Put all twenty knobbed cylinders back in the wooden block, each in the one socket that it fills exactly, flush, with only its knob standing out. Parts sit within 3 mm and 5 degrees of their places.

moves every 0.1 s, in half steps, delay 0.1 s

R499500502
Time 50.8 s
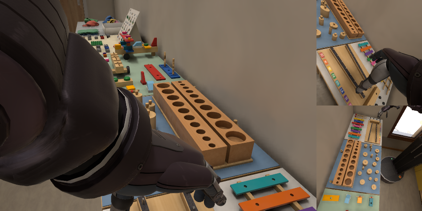C527 R497548292500600500578500563081t513490603i518589604m503590605r489590602l476588586e415505267

hold
Ri501500500r500491501l500498501
Rm501500500r500464495l502480506
Ri502500500m502500500r502446473l505455497
Rr502455456l506448474
Rl504466460
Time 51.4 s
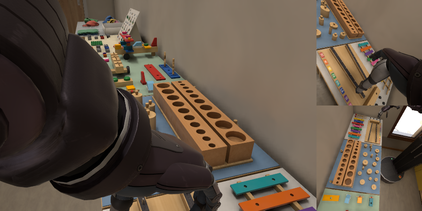C527 R497548292500600500578500563081t513490603i519589604m504590605r489555597l478567591e415505267

Rr501496480l502488467
Rl500499487
Rr500501496l500500496
Rr500501496l500501498 B502502501
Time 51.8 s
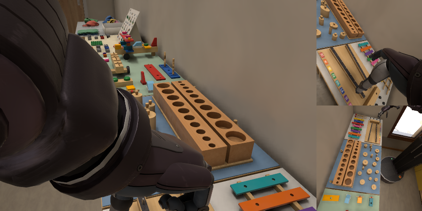C527 R497548292500600500578500563081t513489603i520589604m505590605r492533559l482532552e415505267

Rl500501498 B507508502
Rr500500499 B514517504
B521526507
B527534509
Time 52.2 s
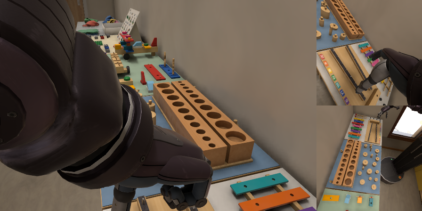C527 R497548296500600501577500563081t513489603i520589604m505590605r492534556l482533550e415506271

B532542511
B537547512
B540550513
B543554514
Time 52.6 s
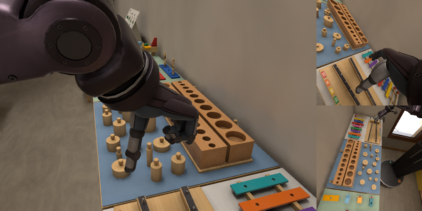C527 R498548321500600500575500566081t513489603i520589604m505590605r492534556l482533550e416506293

B542555515
B543555515
B542553514
B540550513
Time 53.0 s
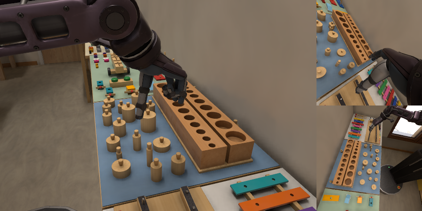C527 R497548355500600500573500569081t513489603i520589604m505590605r492534556l482533550e417505324

B536546512
B531540511
B526533509
B520525506
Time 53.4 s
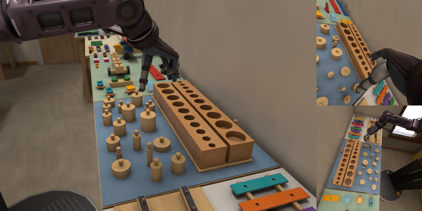C527 R496548385500600500570500571081t513489603i520589604m505590605r492534556l482533550e417505350

B513517504
B506508502
hold
hold
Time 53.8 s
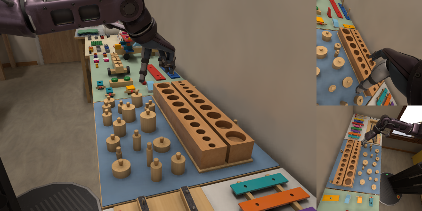C527 R495548396500600500569500572081t513489603i520589604m505590605r492534556l482533550e417505360

hold
hold
hold
R498502504
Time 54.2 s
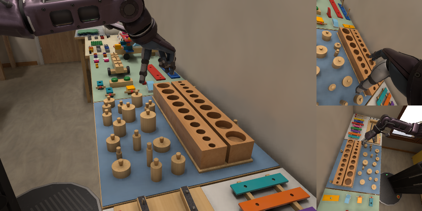C527 R495548395500600500569500572081t513489603i520589604m505590605r492534556l482533550e417505360

R500510500e503510499
R500524500e503524499
R501538503e502538501
R500550504e501544503
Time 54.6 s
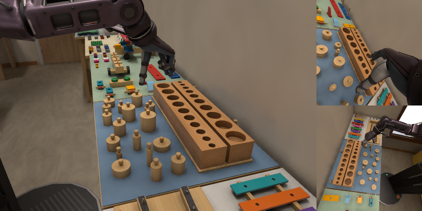C527 R495550395500600500569500572081t513489603i520589604m505590605r492534556l482533550e417508360

R498552504e501546503
R499548502e500544500
R499544502e500544500
R499540502e503542499
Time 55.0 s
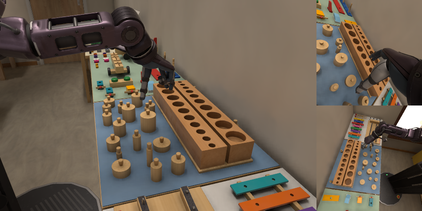C527 R495561396500600500569500572081t513489603i520589604m505590605r492534556l482533550e416517361

R499540502e500542500
R499540502e501542498
R499544502e502544501
R499544502e502544501
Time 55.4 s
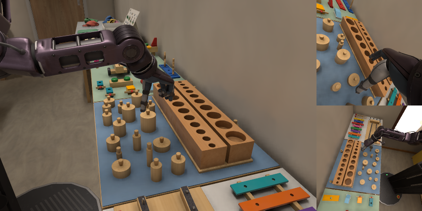C527 R495570396500600500569500572081t513489603i520589604m505590605r492534556l482533550e416526361

R499542502e502542501
R499538502e501542498
R499530502e503540495
R499516502e503526495
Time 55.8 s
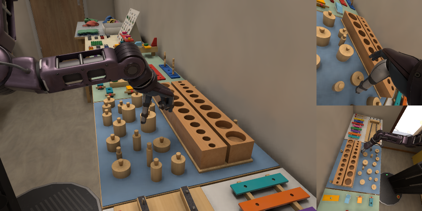C527 R495578396500600500569500572081t513489603i520589604m505590605r492534556l482533550e416535361

hold
hold
hold
hold
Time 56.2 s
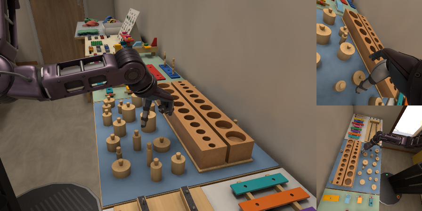C527 R495580396500600500569500572081t513489603i520589604m505590605r492534556l482533550e417538360

hold
R501500503
R500496509504496497500
R503488517509492491500
R503480526514488485500
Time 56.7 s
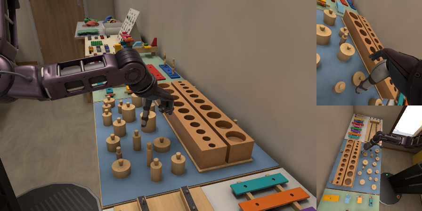C527 R495580397501600502568498573081t513489603i520589604m505590605r492534556l482533550e417538360

R504472536520486479500e491498495
R503464542523484473500e488496494
R507454544528484467500e486496493
R509442545531486462500e483498494
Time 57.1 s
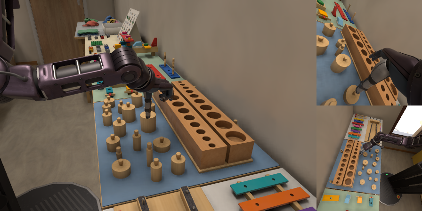C527 R497573404516597517558477578081t513489603i520589604m505590605r492534556l482533550e415538360

R511430539533490456500e480498495
R513420531535498453500e479496494
R517412520537506449500e475494492
R518410505536516451500e474494494
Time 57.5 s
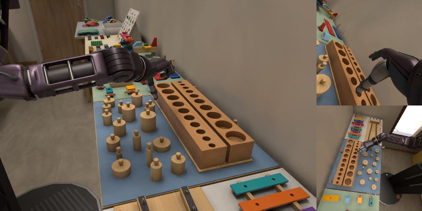C527 R500558412543581540542443571081t513489603i520589604m505590605r492534556l482533550e411537358

R521414486532528455500e471496494
R522422466528538463500e471496494
R523438446523546473500e471494494
R520460434516552486500e471494496
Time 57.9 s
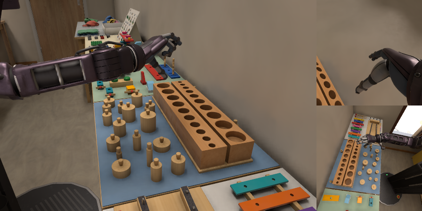C527 R505540407572555542534419548081t513489603i520589604m505590605r492534556l482533550e405535356

R515484427508554497500e471494496
R505510424503554513500e469492495
R493536429495548527500e469490495
R479556440491538540500e471490496
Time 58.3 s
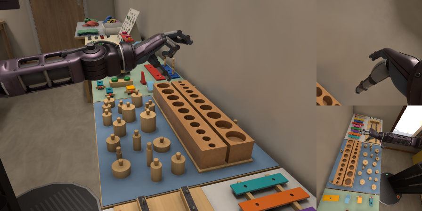C527 R508539391582555515550418529081t513489603i520589604m505590605r492534556l482533550e399533354

R463572454486526549500e471488494
R447578473485514555500e472488493
R436578490486502558500e475488492
R426574505486492558500e479488494
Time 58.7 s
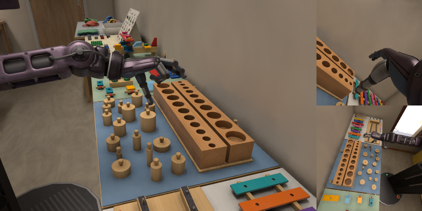C527 R499554382559581497579443525081t513489603i520589604m505590605r492534556l482533550e393531353

R418566516487482556500e479486494
R416552524492474552500e483486494
R418540530494470546500e486488493
R424530531498468539500e488488494
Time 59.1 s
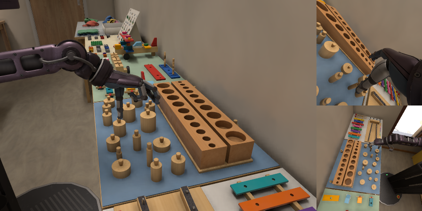C527 R481567385525597496589479540081t513489603i520589604m505590605r492534556l482533550e388529353

R431520530502468532500e490490493
R442512526503472526500e492492494
R453506521502478519500e494494495
R468502515503484513500e497494496
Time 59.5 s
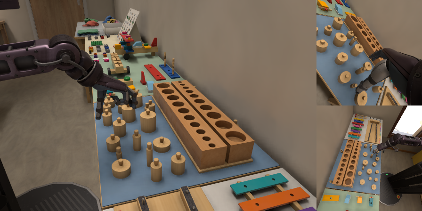C527 R467571390505600499582497558081t513489603i520589604m505590605r492534556l482533550e385527352

R481502511503490508500e499498497
hold
hold
hold
hold
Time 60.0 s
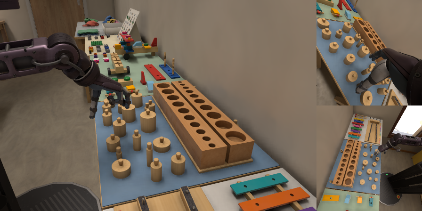C527 R463572391500600500578500563081t513489603i520589604m505590605r492534556l482533550e385526351

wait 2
R500498504
hold
R501500503
hold
R501502503t500505501i500493501m500494500
R501510503t500512501i500485501m500488500
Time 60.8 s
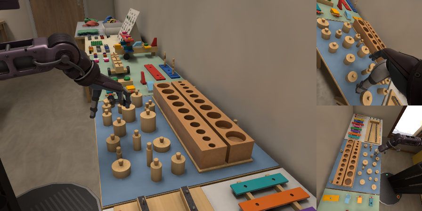C527 R463571392500600500578500563081t513489603i520589604m505590605r492534556l482533550e385526351

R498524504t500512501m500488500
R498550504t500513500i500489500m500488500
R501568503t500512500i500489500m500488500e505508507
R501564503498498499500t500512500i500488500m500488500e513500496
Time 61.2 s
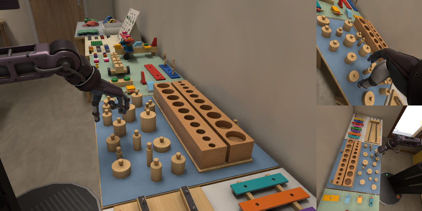C527 R463577392500600501578500563060t513502605i520574605m505577605r492534556l482533550e384528353

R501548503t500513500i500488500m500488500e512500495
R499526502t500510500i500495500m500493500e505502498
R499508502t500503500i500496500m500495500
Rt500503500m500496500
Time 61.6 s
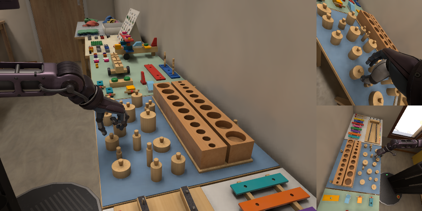C527 R464587392500600500577500563032t513517605i520561606m505563605r492534556l482533550e386528353

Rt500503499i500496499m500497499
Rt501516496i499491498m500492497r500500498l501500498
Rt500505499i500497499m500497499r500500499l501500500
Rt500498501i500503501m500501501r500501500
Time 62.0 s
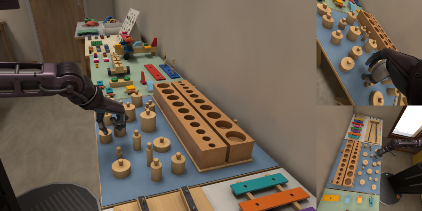C527 R463587392500600500577500563022t513522604i520556605m505558604r492534555l482533550e386528352

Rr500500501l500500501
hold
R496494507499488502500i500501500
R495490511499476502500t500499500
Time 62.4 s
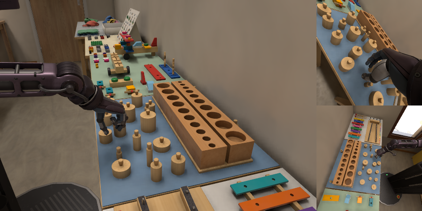C527 R463587392500600500577500563025t513521605i520559606m505558605r492534556l482533550e386528352

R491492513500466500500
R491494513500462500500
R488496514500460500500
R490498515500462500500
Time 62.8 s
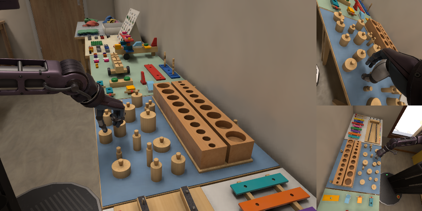C527 R462586394500600500562500578026t513520605i520559605m505559605r492534556l482533550e393523345

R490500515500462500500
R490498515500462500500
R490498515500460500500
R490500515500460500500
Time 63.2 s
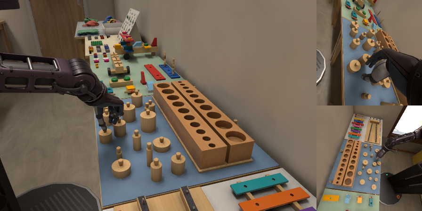C527 R460585396501600499539500592026t513520604i520559605m505559605r492534556l482533550e402518339

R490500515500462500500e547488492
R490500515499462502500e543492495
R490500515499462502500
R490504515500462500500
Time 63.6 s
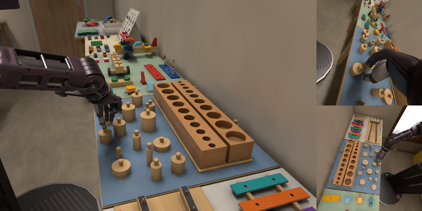C527 R458585399501600499512500599026t513520604i520559605m505559605r492534556l482533550e412515336

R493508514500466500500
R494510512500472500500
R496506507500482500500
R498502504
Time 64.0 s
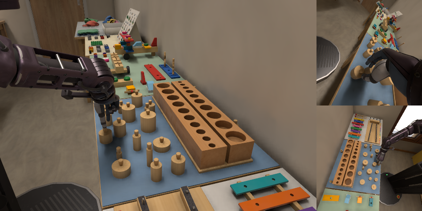C527 R456587401501600500487501599026t513520604i520559605m505559605r492534556l482533550e420514337

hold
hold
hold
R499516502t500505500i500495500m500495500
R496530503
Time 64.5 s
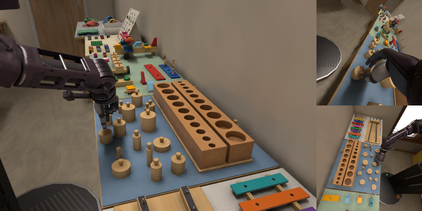C527 R456587401501600500484500599026t513520604i520559605m505559605r492534556l482533550e421514337

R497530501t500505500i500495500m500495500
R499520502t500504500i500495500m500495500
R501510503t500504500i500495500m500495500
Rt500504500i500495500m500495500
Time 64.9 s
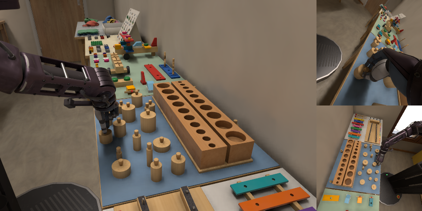C527 R456592401501600500484500599015t513526605i520553605m505553605r492534556l482533550e420517339

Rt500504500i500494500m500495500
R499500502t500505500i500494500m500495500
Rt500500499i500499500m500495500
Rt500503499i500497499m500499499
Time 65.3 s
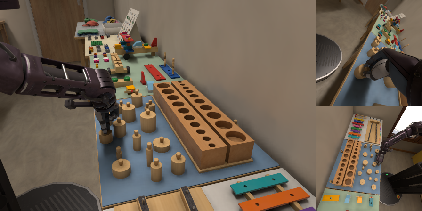C527 R456593401501600500484500599007t513528605i520548606m505547606r492534556l482533550e420517339

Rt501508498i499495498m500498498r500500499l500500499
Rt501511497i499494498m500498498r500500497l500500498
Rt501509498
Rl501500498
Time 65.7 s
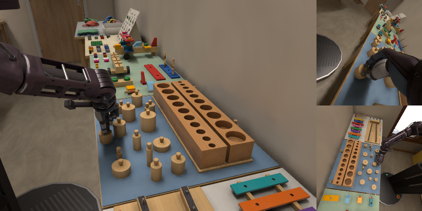C527 R456593401501600500484500599005t513529605i520548606m505546605r492534555l482533549e420517339

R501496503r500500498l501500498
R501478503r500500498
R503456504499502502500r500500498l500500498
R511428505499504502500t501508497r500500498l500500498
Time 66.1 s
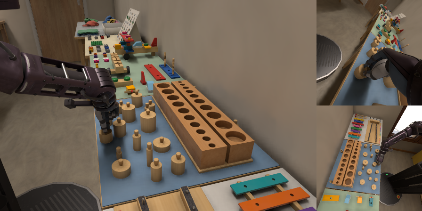C527 R456591401501600500484500599005t513529605i521548606m505546605r492534552l483533547e420516338

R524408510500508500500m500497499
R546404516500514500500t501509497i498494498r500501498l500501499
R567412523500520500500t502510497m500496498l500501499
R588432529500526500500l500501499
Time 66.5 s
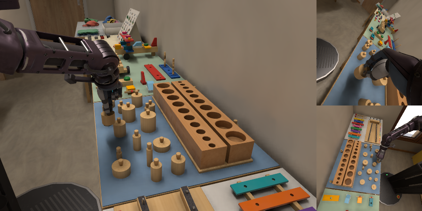C527 R461575403500600499490501600005t513530604i521548606m506546605r492534550l482533545e424509334

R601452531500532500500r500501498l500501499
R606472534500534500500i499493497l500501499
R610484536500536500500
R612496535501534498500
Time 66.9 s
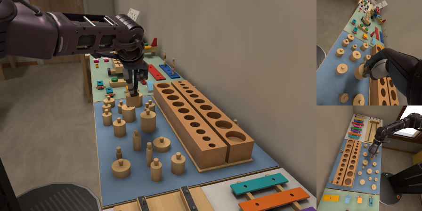C527 R480564409500600499511501599005t513530604i520548606m506546605r492535548l482535544e436508338

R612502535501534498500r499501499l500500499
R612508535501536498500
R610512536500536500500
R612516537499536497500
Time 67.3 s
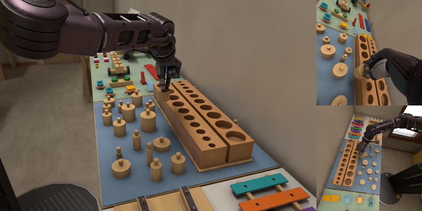C527 R503564415499600500535500594004t513530604i521547605m506546605r491536547l482535543e451510347

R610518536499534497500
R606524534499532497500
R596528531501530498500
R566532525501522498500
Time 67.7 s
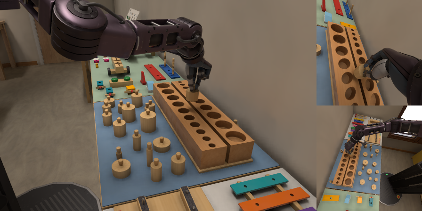C527 R526568422499600500557501582004t513530604i521547605m506546605r491536547l481535543e462516363

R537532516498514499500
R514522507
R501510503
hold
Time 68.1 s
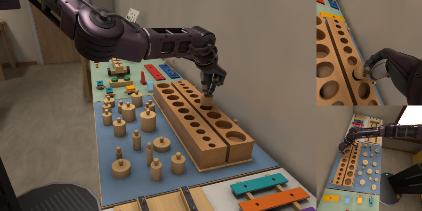C527 R536573425499600499566501575004t513530604i521547605m506546605r491536547l481535543e466519375

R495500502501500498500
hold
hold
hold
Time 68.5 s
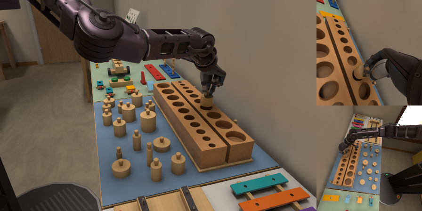C527 R536574425500600500566500575004t513530604i521547605m506546605r491536547l481535543e465519374

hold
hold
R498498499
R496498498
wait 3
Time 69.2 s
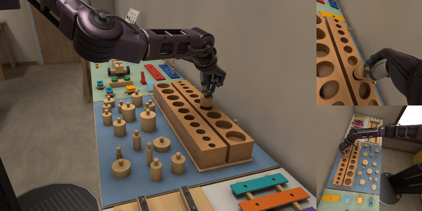C527 R536574425500600500566500575004t513530604i521547605m506546605r491536547l481535543e465519374

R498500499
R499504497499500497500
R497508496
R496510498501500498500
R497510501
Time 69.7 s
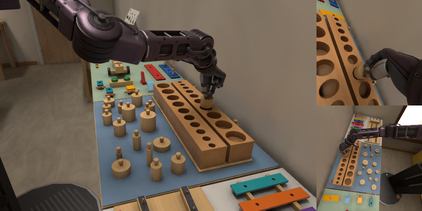C527 R536575424501600500566500575004t513530604i521547605m506546605r491536547l481535543e465520374

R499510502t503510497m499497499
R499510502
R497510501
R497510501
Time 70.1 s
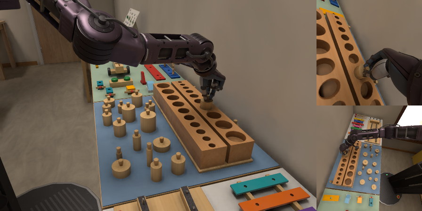C527 R536577425501600500566499575004t513530604i521548606m505546605r491536547l481535543e465521375

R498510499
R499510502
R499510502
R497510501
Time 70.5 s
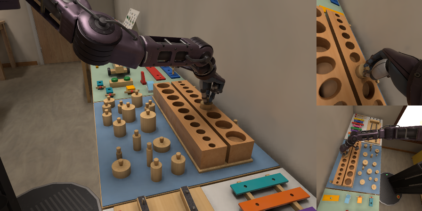C527 R536580425501600500566499575004t514530604i521548606m505545605r491536547l481535543e464522376

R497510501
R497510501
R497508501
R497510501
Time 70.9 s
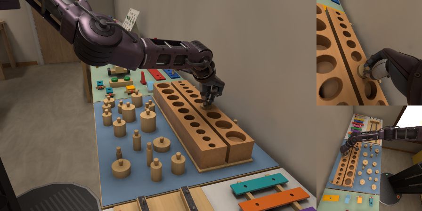C527 R536582425501600500566499575004t514530604i521548606m505545605r491536547l481535543e464522377

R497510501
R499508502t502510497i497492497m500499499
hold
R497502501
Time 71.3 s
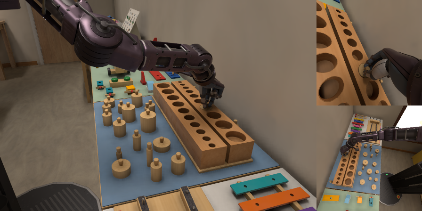C527 R536584425501600500566499575004t513530604i520548606m505545604r491536547l481535543e464523378

hold
hold
R498500499500498500500t501506498i499495499m500499500
Rt500501500i500499500m500499500
R498498499t500498500i500502500m500502500
